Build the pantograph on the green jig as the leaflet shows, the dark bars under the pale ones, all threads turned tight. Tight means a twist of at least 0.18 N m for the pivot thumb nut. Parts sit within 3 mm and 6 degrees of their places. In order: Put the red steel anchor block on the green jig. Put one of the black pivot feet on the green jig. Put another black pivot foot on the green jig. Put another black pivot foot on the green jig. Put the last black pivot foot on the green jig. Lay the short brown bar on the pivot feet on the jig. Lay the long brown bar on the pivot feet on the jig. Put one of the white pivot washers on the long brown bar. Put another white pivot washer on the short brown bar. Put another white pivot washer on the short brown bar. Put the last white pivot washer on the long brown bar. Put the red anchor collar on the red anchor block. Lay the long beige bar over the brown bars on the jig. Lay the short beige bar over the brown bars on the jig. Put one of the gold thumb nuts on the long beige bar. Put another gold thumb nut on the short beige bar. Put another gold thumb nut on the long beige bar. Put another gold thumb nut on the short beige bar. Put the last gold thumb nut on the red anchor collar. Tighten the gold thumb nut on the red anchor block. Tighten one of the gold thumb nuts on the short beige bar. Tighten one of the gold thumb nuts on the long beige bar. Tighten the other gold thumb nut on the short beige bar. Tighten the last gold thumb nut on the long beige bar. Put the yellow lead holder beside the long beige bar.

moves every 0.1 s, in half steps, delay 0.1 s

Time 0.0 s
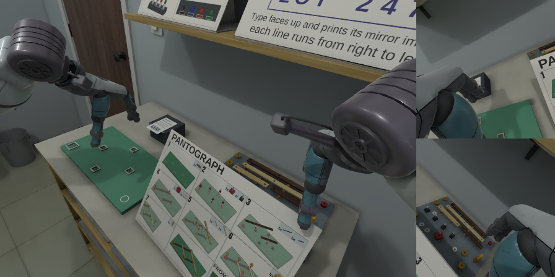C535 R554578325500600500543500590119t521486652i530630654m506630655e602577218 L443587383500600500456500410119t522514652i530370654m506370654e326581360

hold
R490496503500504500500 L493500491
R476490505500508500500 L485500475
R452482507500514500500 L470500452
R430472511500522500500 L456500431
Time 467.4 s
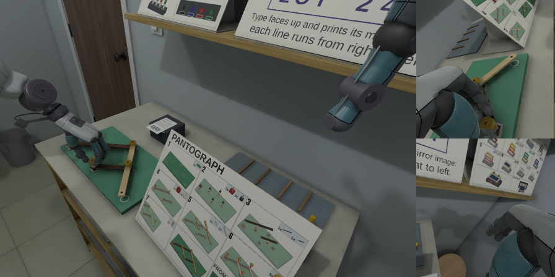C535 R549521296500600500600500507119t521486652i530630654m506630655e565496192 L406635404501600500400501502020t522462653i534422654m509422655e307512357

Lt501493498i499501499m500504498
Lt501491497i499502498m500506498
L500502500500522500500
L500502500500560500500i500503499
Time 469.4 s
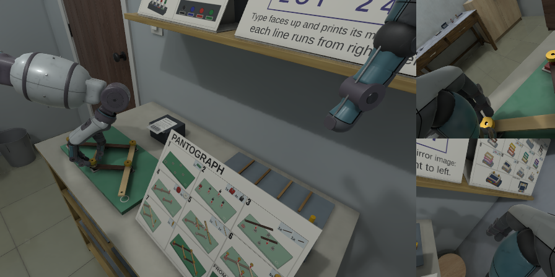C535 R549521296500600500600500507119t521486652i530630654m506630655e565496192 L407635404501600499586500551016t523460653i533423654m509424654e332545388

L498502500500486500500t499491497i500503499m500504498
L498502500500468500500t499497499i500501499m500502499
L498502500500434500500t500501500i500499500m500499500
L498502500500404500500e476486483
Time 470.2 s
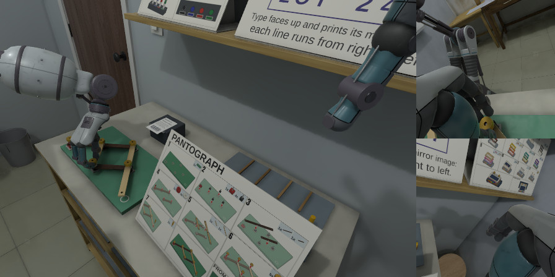C535 R549521296500600500600500507119t521486652i530630654m506630655e565496192 L407636404499600500510500599022t522463653i533421654m509421655e326540384

L498498500499384496500i499500500e441448440
L498498499500384498500t500501500i500500501m500498500
L498498500501384496500t499501500i500499501
L498498499501384496500
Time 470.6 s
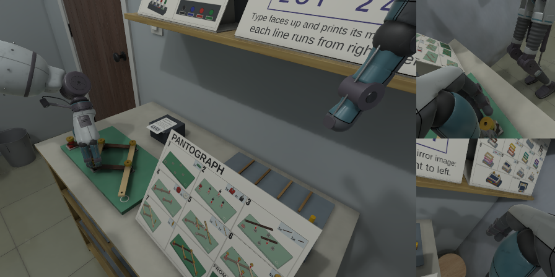C535 R549521296500600500600500507119t521486652i530630654m506630655e565496192 L407635404499600500442499582025t523465653i533420654m509419655e315529373

L498498499501384496500t499501500
L498498499501390498500
L500498498501428496500
hold
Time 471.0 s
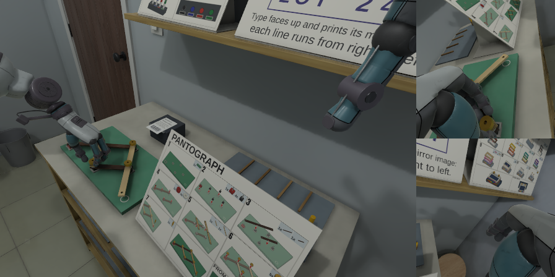C535 R549521296500600500600500507119t521486652i530630654m506630655e565496192 L406635404499600499400499508027t522466653i533419655m509418655e308515359

hold
L499500502i500499500
hold
hold
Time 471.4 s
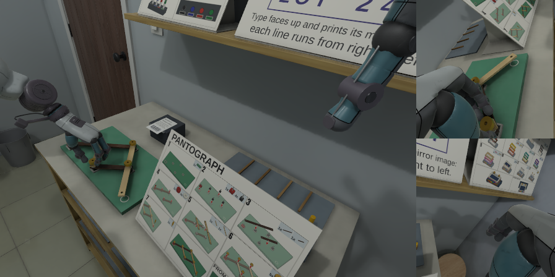C535 R549521296500600499600500507119t521486652i530630654m506630655e565496192 L406635404501600500400501503027t522466653i533418655m509418655e307512357

Lt500497500i500504500m500504500
Lt500496500i500505500m500506500
Li500505500m500506500
Lt500497501i500504500m500501500
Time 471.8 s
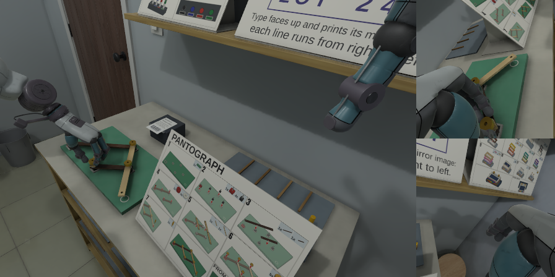C535 R549521296500600500600500507119t521486652i530630654m506630655e565496192 L406635404501600500400501503021t522463653i533422655m509421655e307512357

Lt500501500i500501500m500502499
Lt500495498i500502499m500504498
Lt500491497i500504498m499506497
Lm499505498
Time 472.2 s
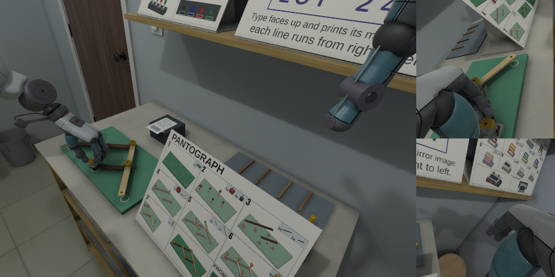C535 R549521296500600500600500507119t521486652i530630654m506630655e565496192 L406635404501600500400501503018t522462653i533424655m509423654e307512357

L500500502500520502500i499504499m499505498
L500500502500560502500t501492498
L500500502500590500500m500506498
L501502504498602500500t500490498i499505499
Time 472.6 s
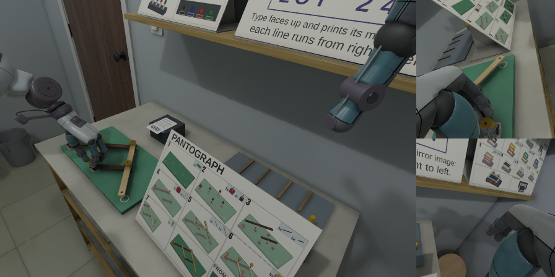C535 R549521296500600500600500507119t521486652i530630654m506630655e565496192 L406635404500600501404500529017t522461652i533424654m508423654e307517359

L500502502498604500500t500489497m500507498
L502500501499604502500t500489497i499506498
L502500500499604502500
L502502501499604504500
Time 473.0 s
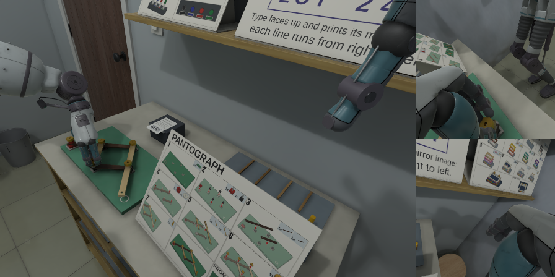C535 R549521296500600499600500507119t521486652i530630654m506630655e565496192 L406635404502600500448501585016t522460653i533425654m509423655e313529371

L502502500501604504500
L502502500501604504500
L502500500499604504500
L502500500499604504500
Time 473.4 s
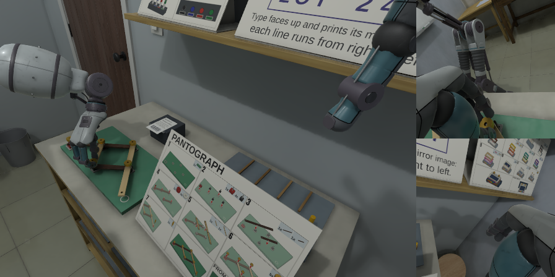C535 R549521296500600499600500507119t521486652i530630654m506630655e565496192 L407635404502600500519499598016t522461653i533425654m509424655e324538382

L502502500500604502500
L501502498500604502500
L501500498501582504500
L501500498501544504500
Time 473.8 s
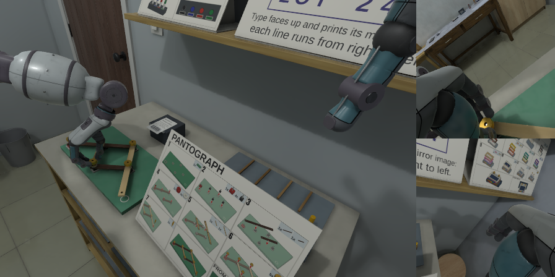C535 R549521296500600499600500507119t521486652i530630654m506630655e565496192 L407635404502600499579499561016t522461653i533425654m509424655e331544387

Lt499488497
Lt498490497i500504499m500505498
Lt498493498i500503499m500504498
L498500499500492500500t500496499i500501500m500502499
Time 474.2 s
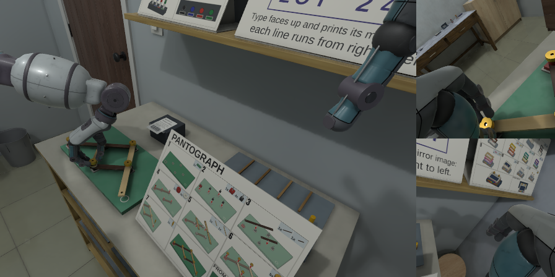C535 R549521296500600499600500507119t521486652i530630654m506630655e565496192 L407635404501600499586500552016t522461653i533425654m509424655e332545388

L498500499500480500500t501500500i499500500m500501500
L498500500500454500500t501500500i499499500m500499500
L498502500500420500500t501500500
L498502500500396500500t501500500i500499500m500499500e475482481
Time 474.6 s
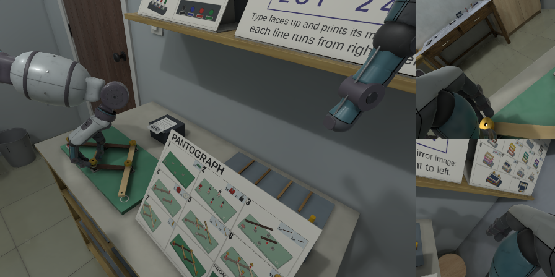C535 R549521296500600500600500507119t521486652i530630654m506630655e565496192 L407635404501600500572500570019t522463653i533424654m509422655e332544388

L498500500500388500500t501501500i500499500m500499500
L498498500500386498500t501503500i500496500m500496500
L498498500500386498500m500497500e446456453
L498498500499386496500t500501500m500497500
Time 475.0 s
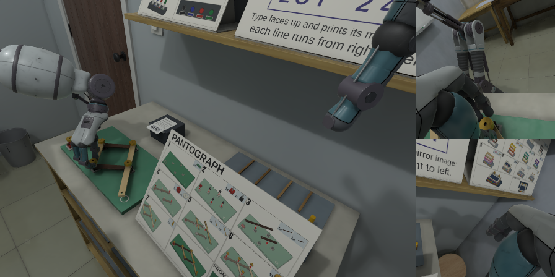C535 R549521296500600500600500507119t521486652i530630654m506630655e565496192 L407636404499600500500500600024t523465653i533421654m509420655e325539383

L498498500501386496500t499500500i501498500
L496498499501386496500t499500500
L498498500501386496500
L498498499501386496500
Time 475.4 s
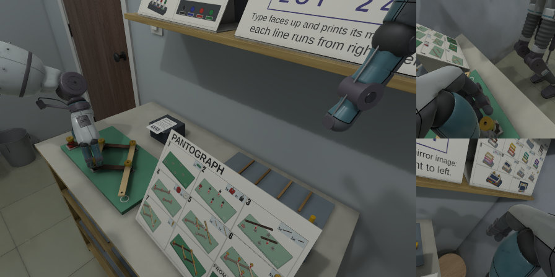C535 R549521296500600500600500507119t521486652i530630654m506630655e565496192 L406635404499600500428499569027t522466653i534419654m509418655e314528371

L497498497501386498500
L500496498501410498500
L500498498503454495500
hold
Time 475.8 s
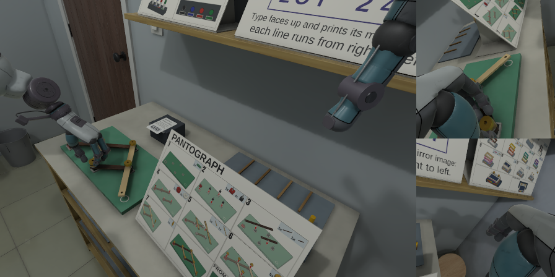C535 R549521296500600500600500507119t521486652i530630654m506630655e565496192 L406635404499600499400499507027t522466653i534418654m509418655e308514359

L500502502501500498500
L500500502
hold
Lt500497500i500502500m500504500
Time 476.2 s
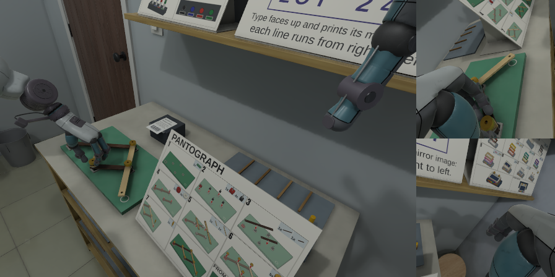C535 R549521296500600499600500507119t521486652i530630654m506630655e565496192 L406635404500600500400500505027t522466653i534418654m509418655e307513357

Lt500495500i500504500m500505500
Lm500506500
Lt499496500i500504500m500501499
Lt500499500i499500500m500502499
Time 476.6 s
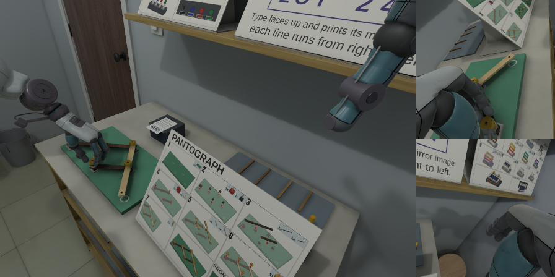C535 R549521296500600500600500507119t521486652i530630654m506630655e565496192 L406635404501600500400501506019t522462653i534422654m509422655e307513357

Lt500495498i499501499m500504498
Lt501492497i499503499m500506498
Lm500505498
L500500500500522500500i500504499m500506498
L500500500500564500500
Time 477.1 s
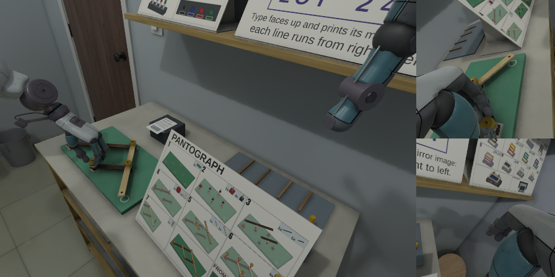C535 R549521296500600500600500507119t521486652i530630654m506630655e565496192 L406635404501600500400501507017t522460652i533422654m509422654e307513357

L500502502500598500500t500493498
L501502504498610500500t500491498i499504499
L500502502499612502500t499489498i499505499m500506498
L502500501499612504500
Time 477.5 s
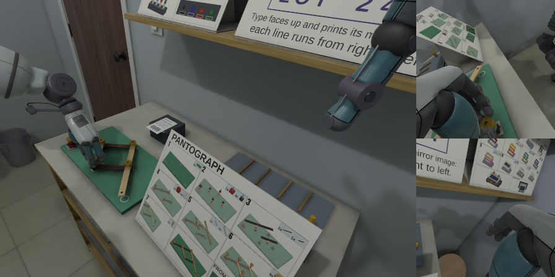C535 R549521296500600500600500507119t521486652i530630654m506630655e565496192 L406635404502600500426501567016t523460652i534423654m509423654e309525366

L502502500499612504500t499489497
L502502500499612504500
L500502500501612504500
L500504500501612504500
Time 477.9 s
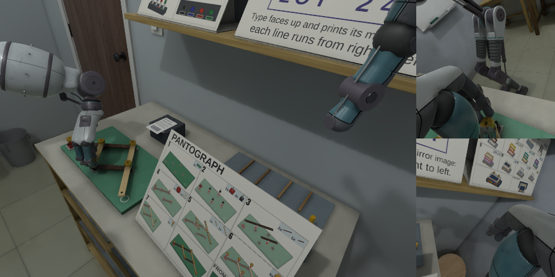C535 R549521296500600499600500507119t521486652i530630654m506630655e565496192 L407635404502600500496500600016t522460653i533423654m509423655e321536379

L502504500501612504500
L500502498501612504500
L500502498501588504500
L500502500501546504500
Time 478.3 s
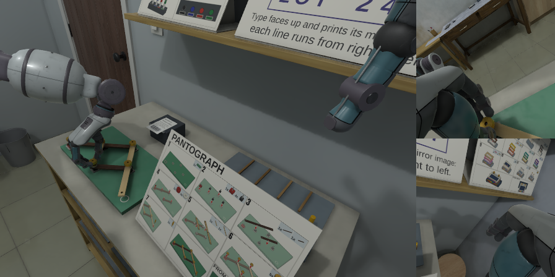C535 R549521296500600499600500507119t521486652i530630654m506630655e565496192 L407635404502600500568499573016t522460653i533423654m509423654e330543387

hold
hold
hold
L498502500500486502500t500494498i500502499m500503499
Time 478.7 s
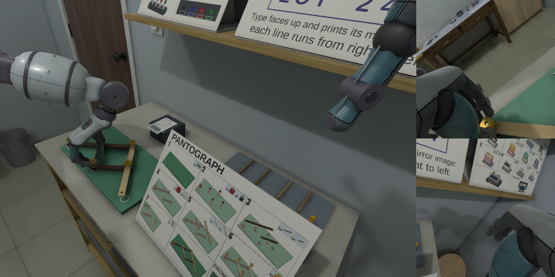C535 R549521296500600500600500507119t521486652i530630654m506630655e565496192 L407635404501600500576499565016t522460653i533423654m509424654e332544388

L498502500500468500500t500501500i500501500m500501500
L496502501500438500500i500499500m500499500
L496502501498412500500e478484483
L496502501498398500500t501500500i500498500m500499500
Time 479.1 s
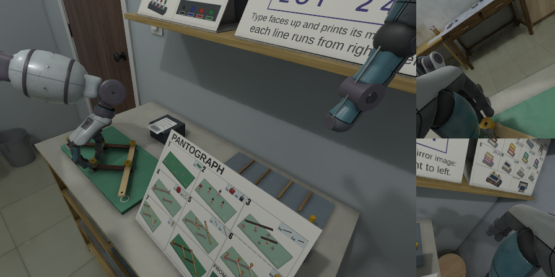C535 R549521296500600500600500507119t521486652i530630654m506630655e565496192 L407635404500600500553500585019t522462653i534423654m509422655e330543387

L498502500498396499500t501500500i500498500m500499500
L498498500498396499500t501503500i500496500m500496500e451460458
L498498500497394497500t501504499i500497500m500496499
L496498501497394497500
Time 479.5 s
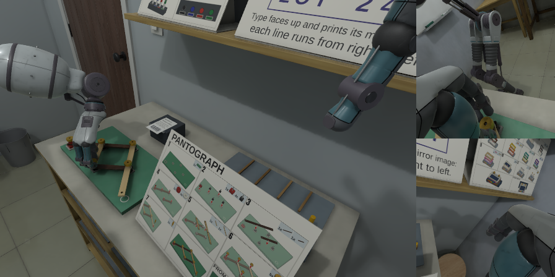C535 R549521296500600500600500507119t521486652i530630654m506630655e565496192 L407635404500600499482501598024t522464653i534419654m509419655e323537381

L494500499499394496500t499502500m500499500
L498498499499394496500i500499500
L498498499499402494500
L498498500501436496500
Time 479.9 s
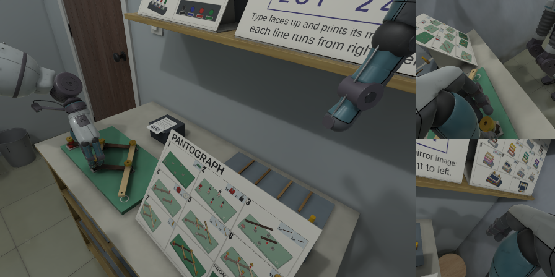C535 R549521296500600500600500507119t521486652i530630654m506630655e565496192 L406636404501600498420502561029t522467653i534418654m509417654e312526369

L498500500501472496500
hold
hold
hold
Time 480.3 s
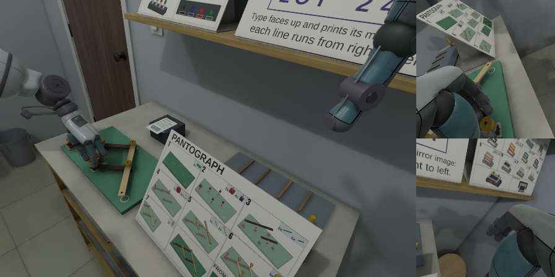C535 R549521296500600500600500507119t521486652i530630654m506630655e565496192 L406635404503600498410504544029t522467653i534418654m509417654e308522363

hold
Lt500497500i500502500m500504500
Lt500494500i500506500m500507500
Lt500491500i500509500m500505500
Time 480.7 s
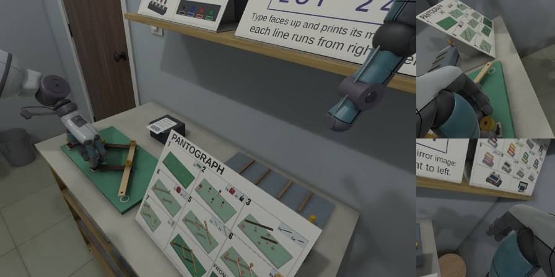C535 R549521296500600500600500507119t521486652i530630654m506630655e565496192 L406635404504600498410504544026t522465653i534419654m509420655e308522363

Lt499497500i500504500m500502500
L498500500t500501500i500499500
Lt501490497i499504498m500507497
Lt502478492i498511496m499512495
Lt502473490i498514495m499515493
L500500500500520500500t501481494i498510497m499511496
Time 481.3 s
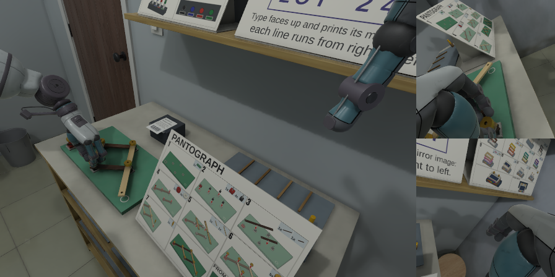C535 R549521296500600500600500507119t521486652i530630654m506630655e565496192 L406635404504600498410504544016t522460652i534423654m509423654e308522363

L502500501500554500500t501483494
L502500501500580502500
L505500503500590502500t501480493m500511495
L504500501499592502500t500477492i498512497m500512495
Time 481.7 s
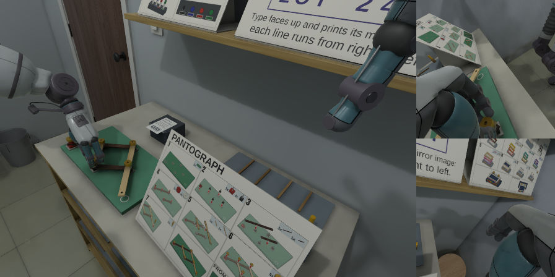C535 R549521296500600500600500507119t521486652i530630654m506630655e565496192 L406635404504600498429504570015t523459652i533424654m508424654e312527369

L504500501499592502500t499474490i498514495m500513494
L504500499500590502500t499473490m500513494
L504500499500590502500
L503500497501572504500t498473489
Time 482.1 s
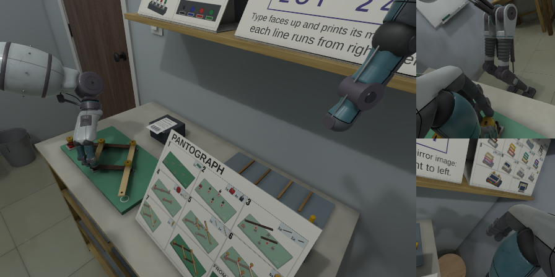C535 R549521296500600499600500507119t521486652i530630654m506630655e565496192 L407636404503600497485504599014t525459652i533424654m508425654e322536380

L503500497501540504500
hold
L500500498t495473490i498515495
hold
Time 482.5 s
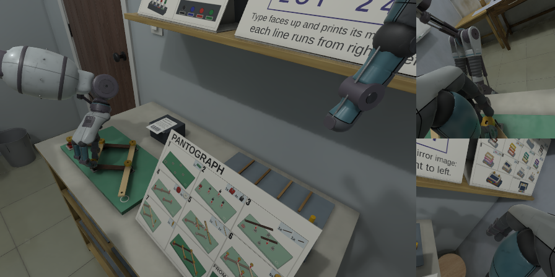C535 R549521296500600499600500507119t521486652i530630654m506630655e565496192 L407636404500600497518503598014t526459652i534423654m508426654e327540384

L498500499498492500500t497486496i499508498m500506498
L498500499498480500500t501500500i499500500m500500501
L498500499500456500500i500499500m500499500e477488481
L496500499502430500500t501500500i500499500
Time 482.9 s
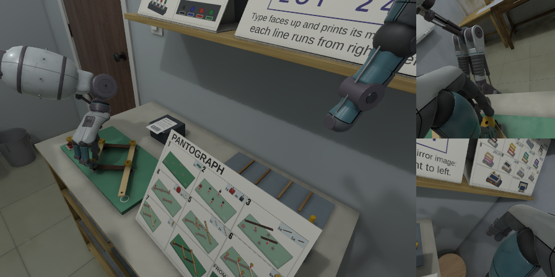C535 R549521296500600500600500507119t521486652i530630654m506630655e565496192 L407636404500600496511504599016t525460653i534423654m508426654e326540384

L494500499500410500500t501499499i500499500m500499499
L494500499500402498500t501500499i499499499
L496498499500400498500t501503499i500496499m500497499
L496498499501400498500i500498500m500497499
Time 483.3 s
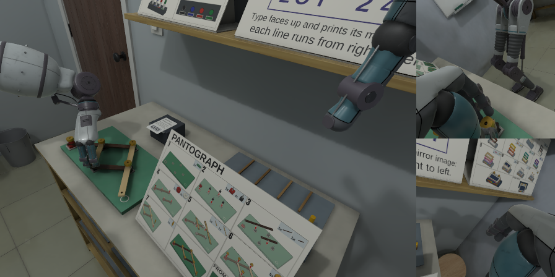C535 R549521296500600500600500507119t521486652i530630654m506630655e565496192 L407636404501600497456503590020t526462652i534421654m508423654e318533376

L495498497501420498500t500502500
L498498499501458498500t498501501i500500501m500497501
Li500499500
L500500502500498498500t498501501i500499500
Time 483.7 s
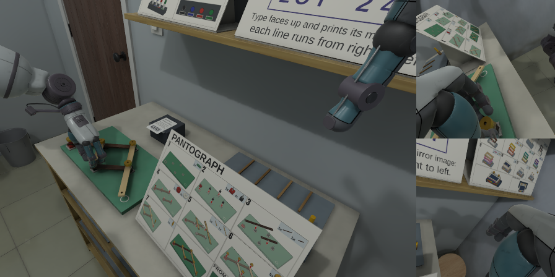C535 R549521296500600500600500507119t521486652i530630654m506630655e565496192 L406635404502600498417503556025t526465652i534419654m508420653e310523366

Lt498501500m501499500
Lt497501500
Lt497497500i500502500m501503500
Lt498494500i500506500m500507500
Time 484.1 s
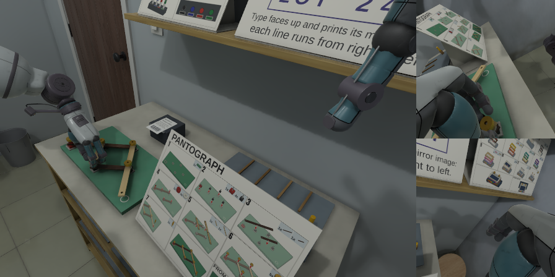C535 R549521296500600499600500507119t521486652i530630654m506630655e565496192 L406635404503600498416504555027t523466653i534418654m509418654e310523365

Lt499491500i500509500
Lt500496500i500504500m500499500
Lt501500500i500499500m500501500
Lt501489496i499504498m500507497
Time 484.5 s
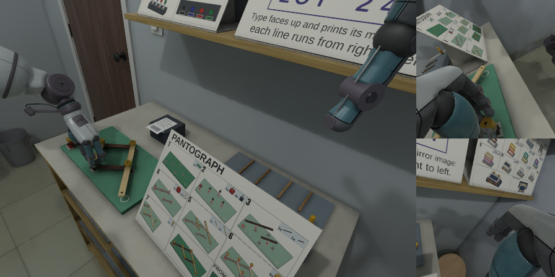C535 R549521296500600500600500507119t521486652i530630654m506630655e565496192 L406635404503600498416504555019t521461654i534423655m509421655e310523365

L500502500t502477492i498511496m499513495
Lt503470488i497515495m499517493
L500500500500518500500
L502502501500554500500i498514495
L502502501500580500500
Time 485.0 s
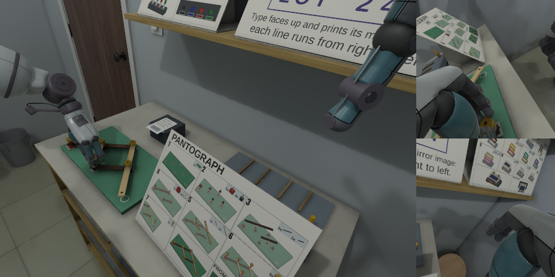C535 R549521296500600500600500507119t521486652i530630654m506630655e565496192 L406635404503600498422504562014t522458652i533424654m509423654e310524366

L504502501498590500500i498515495
L504502499499590502500
L501504498500592502500t495473489m500512494
L501504498500592502500
